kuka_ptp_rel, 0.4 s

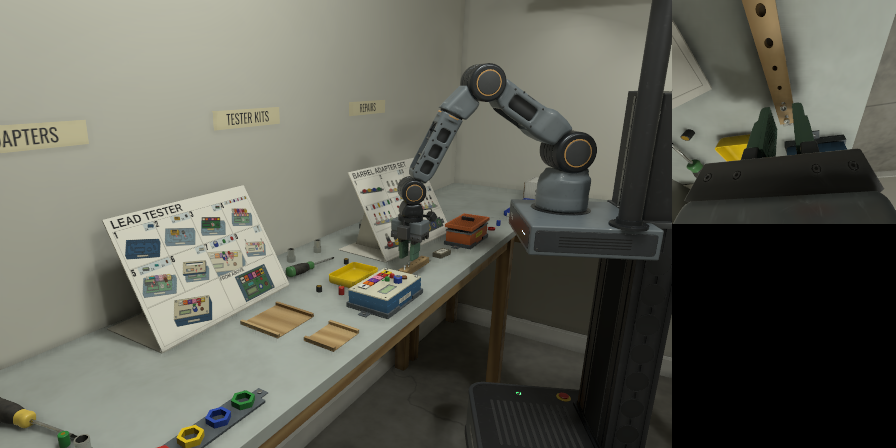R joints -13 48 106 0 26 -49, 484 100 58, 0 0 -100, -89 46 0, 23. Torso joints 584. Base. Camera 479 1469 540, 15 -95 -28, -99 -16 -1

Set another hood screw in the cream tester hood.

PTP_REL {A1 0.06, A2 1.37, A3 -0.56, A4 -0.01, A5 -0.80, A6 -0.05}
